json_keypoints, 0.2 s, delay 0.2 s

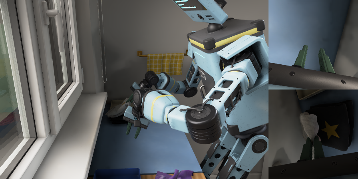R 490 -288 878, 69 0 -72, -72 -1 -69, 7. L 475 162 892, 25 -28 -93, 90 -29 33, 30. Base. Camera 474 1174 1416, -1 -95 -30, -100 2 -3
{"right": {"points": [407.0, -288.3, 964.3, 499.8, -288.3, 887.0, 480.4, -288.5, 868.4]}, "left": {"points": [444.5, 195.3, 1002.7, 497.1, 154.6, 899.8, 452.6, 169.2, 883.2]}, "base": [0.0, 0.0, 0.000]}

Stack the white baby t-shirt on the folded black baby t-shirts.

{"right": {"points": [379.8, -289.0, 931.7, 470.7, -288.8, 852.2, 450.7, -289.0, 834.0]}, "left": {"points": [444.5, 195.5, 1002.7, 497.4, 154.6, 900.0, 452.3, 169.3, 883.2]}}
